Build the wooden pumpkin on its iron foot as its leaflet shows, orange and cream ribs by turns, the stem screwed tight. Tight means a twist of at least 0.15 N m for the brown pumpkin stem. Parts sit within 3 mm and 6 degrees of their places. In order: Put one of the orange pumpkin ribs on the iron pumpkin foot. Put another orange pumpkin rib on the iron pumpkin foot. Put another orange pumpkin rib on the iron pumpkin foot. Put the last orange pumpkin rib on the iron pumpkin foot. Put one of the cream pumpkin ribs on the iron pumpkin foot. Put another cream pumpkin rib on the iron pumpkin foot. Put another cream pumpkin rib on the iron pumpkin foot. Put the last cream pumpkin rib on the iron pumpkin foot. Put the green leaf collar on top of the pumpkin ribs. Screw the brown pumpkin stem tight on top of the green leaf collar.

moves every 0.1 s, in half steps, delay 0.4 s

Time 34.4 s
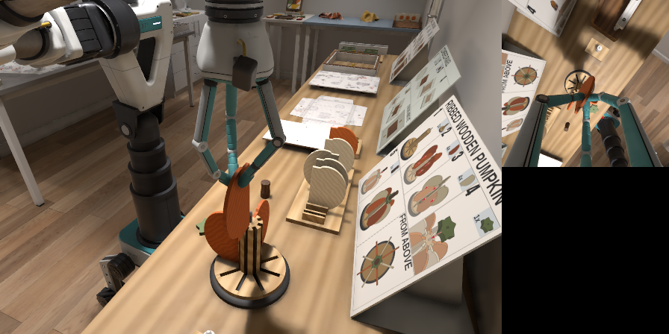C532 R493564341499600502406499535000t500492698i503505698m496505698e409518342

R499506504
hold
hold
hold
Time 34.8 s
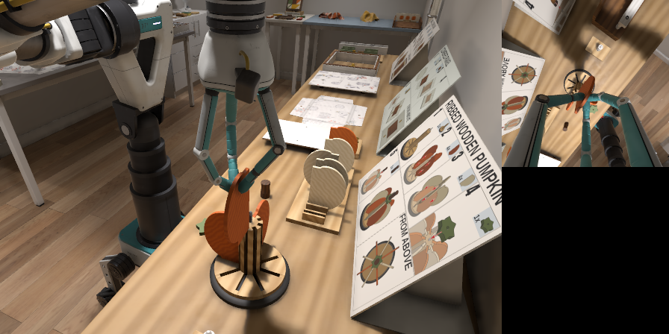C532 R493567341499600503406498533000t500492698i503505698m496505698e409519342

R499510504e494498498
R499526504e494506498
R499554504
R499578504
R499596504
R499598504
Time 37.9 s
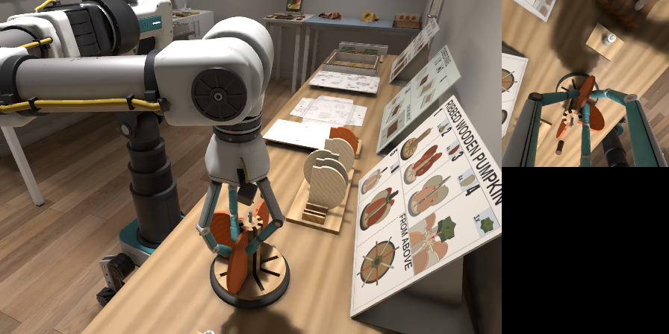C532 R494596341499600504406498533023t500481699i516510699m486509699e405530340

R497462503t500497500
R499440504
R504426509498498499500e510472503
R514434526498490499500
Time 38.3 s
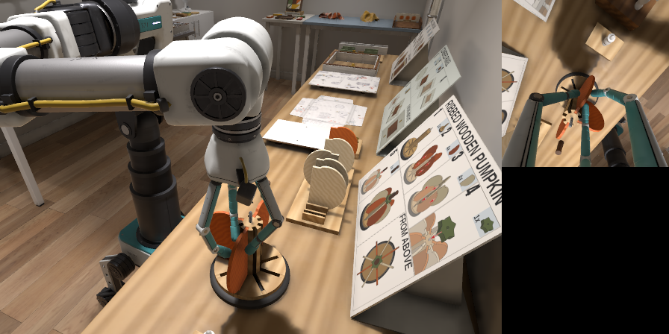C532 R493596341499600504406498534027t500480699i517510700m483510700e405530340

R528450549500480500500t500502500i498499500m502499500
R550472584500466500500t500505499i493496498m506496498
R571486612500452500500t500502500i498498500m502499500
R587494637500442500500t500503499i496497499m504497499
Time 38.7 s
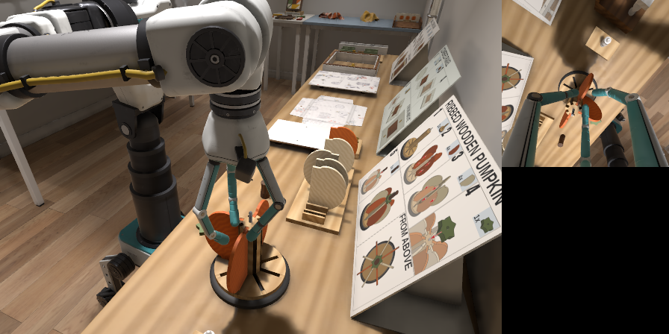C532 R493587342499600504406498533031t500478699i519511700m482511700e405527340

R596496652501436498500t500509497i489494496m511494496e613492528
R598498659501434498500t500500501i501501500m499501500e620486539
R598498659501434498500t500497502i505503502m495503502
R596498658501434498500
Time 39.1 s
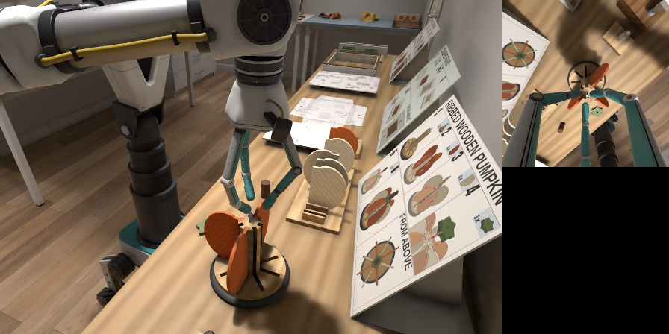C532 R502583355499600503401498514022t500482699i515508699m485509699e413524342

R596500658501434496500
R598498659499434496500
R598498659499434496500
R598496659499434496500
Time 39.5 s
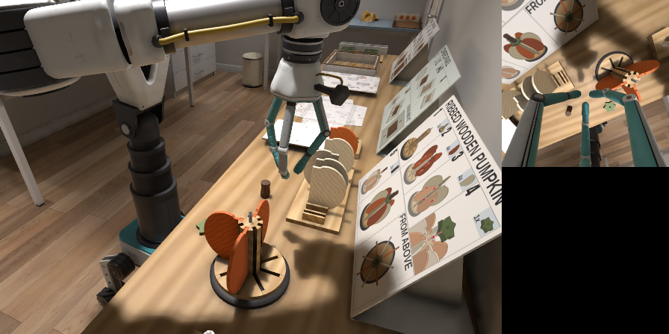C532 R517582380498600503403499477021t500483700i515509699m486509699e433522348

R598498659499434496500
R596498658499434496500
R595498656499436496500
R586502643499440496500
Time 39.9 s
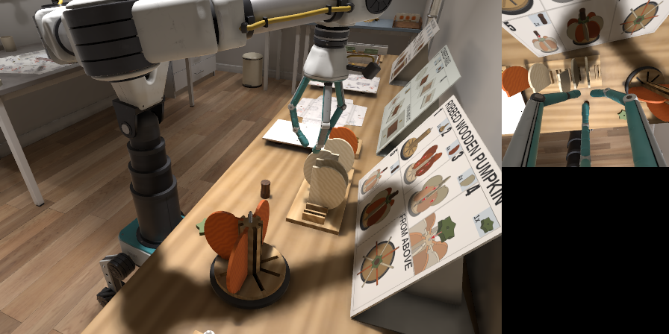C532 R533582405498600502418500443023t500482700i516509700m485509700e454521360

R576508624499448496500
R556520592499462498500
R535528561499474498500
R516530531
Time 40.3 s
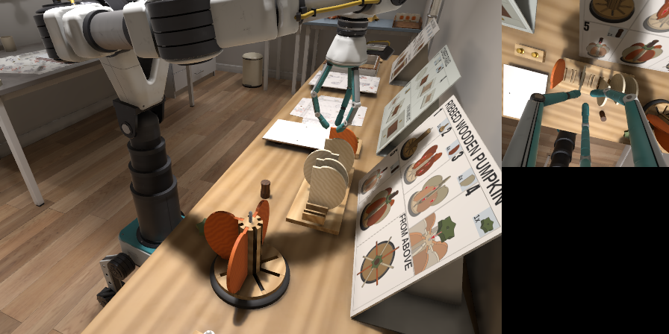C532 R547583427499600501440500420023t500482700i516509700m485509700e473520379

R507524514
R501514504
hold
hold
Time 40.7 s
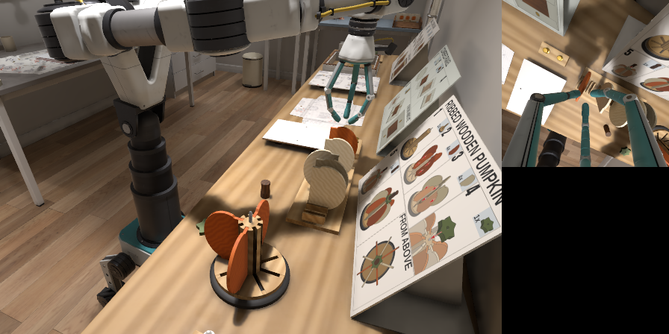C532 R558585444499600500462500408023t500482700i516509700m485509700e483522396

hold
R499502504
R499506504
R497514503
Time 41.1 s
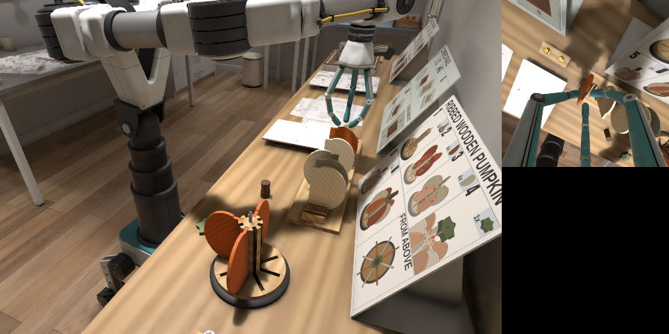C532 R559589446500600500464500407023t500482700i516509700m485509700e484523397

R498522501
R498528501
R499532502t500503500i497498500m502498500
R499526504t500505500i495497500m504497500
R499518504t500506500m504497500
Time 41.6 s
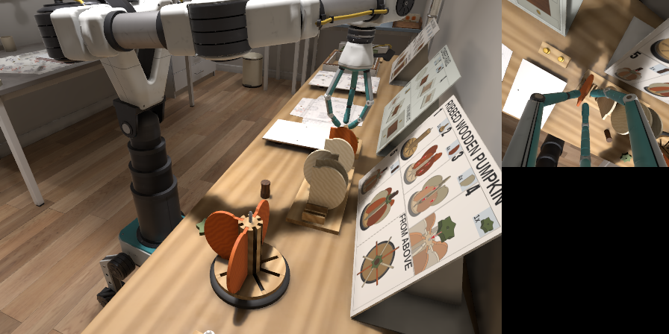C532 R559589446500600500464500407023t500482700i516509700m485509700e484524397

Rt500506500i495497500m505498500
Rt500506500i495497500m505498500
Rt500501500i495497500m505497500
Rt500502499i499498499m501499499
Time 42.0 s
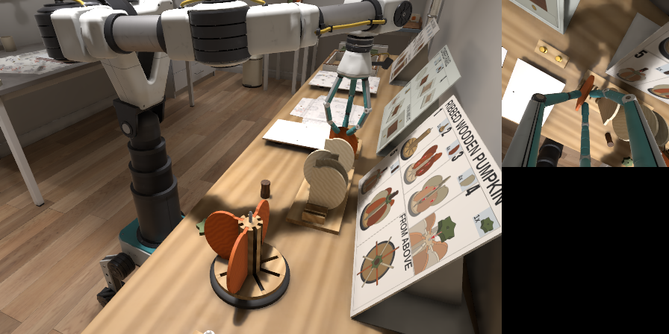C532 R559595446500600500464500407017t500485700i513507700m486507700e484526396

Rt500514494i486490493m514491493
Rt500527488i472483484m527483485
R499492502t500534483i464477477m535477478
R499482502t500533484i466477478m532477479
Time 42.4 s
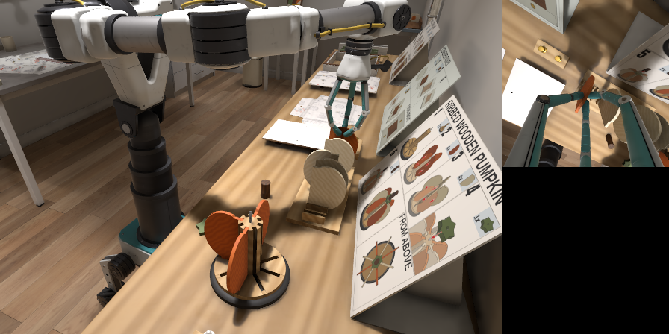C532 R559596446500600500464500407008t500490700i508506700m492506700e484527396

R499456502t500532485i465477478m534477479
R499420504t500531486
R497382503
R497352503
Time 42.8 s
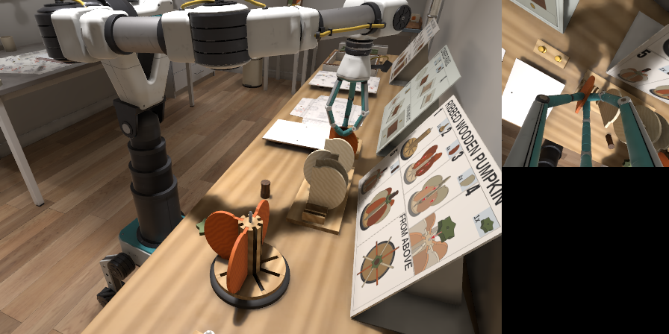C532 R559596446500600500464500407001t500492698i504505698m496505698e484527396

R498346501
R496358499
R490390485
R479428463
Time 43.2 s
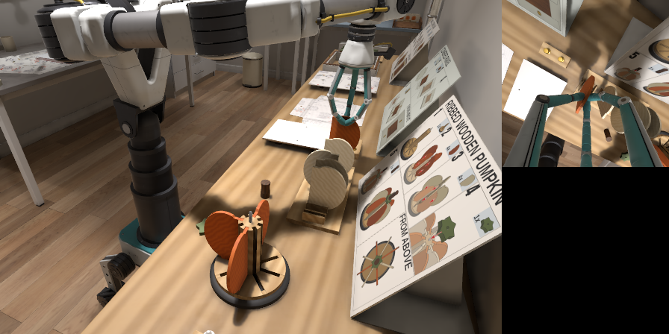C532 R559586446500600500464501407000t500493698i504505698m497505697e484522397

R461462429
R444484394
R428492367
R420496350
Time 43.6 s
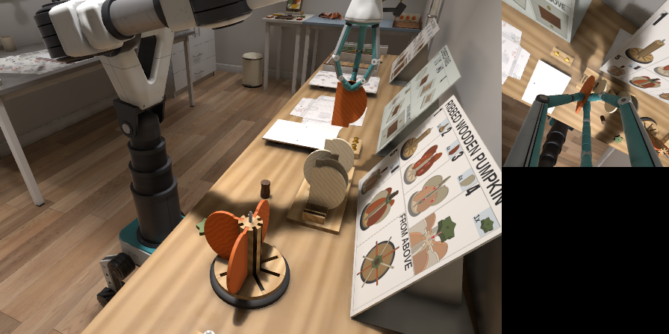C532 R558563445500600500464501407000t500493698i504505698m497505697e483510401

R416498343e405508377
R415498340e400504386
R415498340e389492398
R415496340e388492410
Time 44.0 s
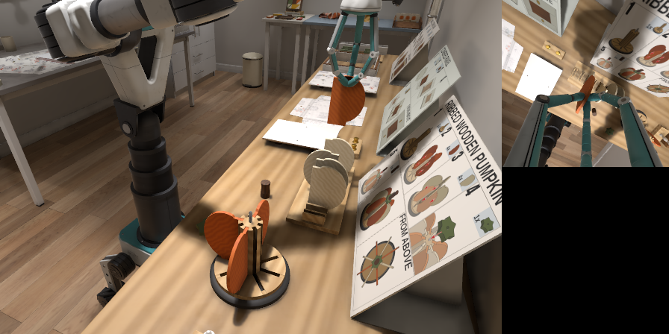C532 R551558430501600500464500407000t500493698i504505698m497505697e476508387

R414496342
R415498340
R417500339
R415496338
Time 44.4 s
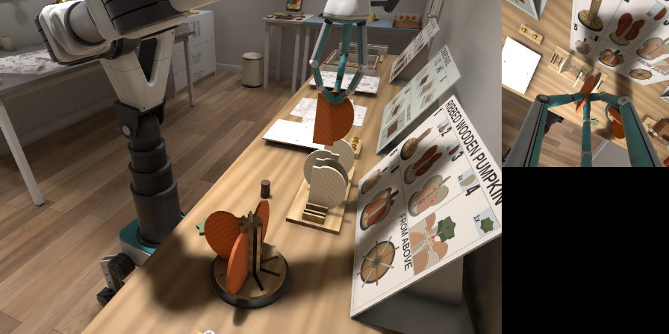C532 R538559404501600500464501407000t500493698i504505698m497505697e459509367

R418496350
R427498364
R442504391
R458510425
